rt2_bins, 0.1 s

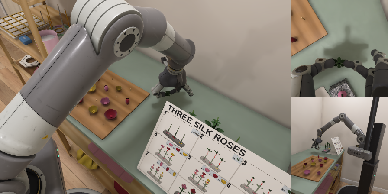R 654 258 78, 4 17 -98, 99 -10 3, 23, tips 0 -25 158, 30 102 173, 0 21 160, -30 107 171. Camera 268 -271 764, 31 60 -74, 91 -42 3

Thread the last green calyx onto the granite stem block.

0 136 118 140 129 128 129 241 128 128 128 128 128 128 128 128 128 128 128 128
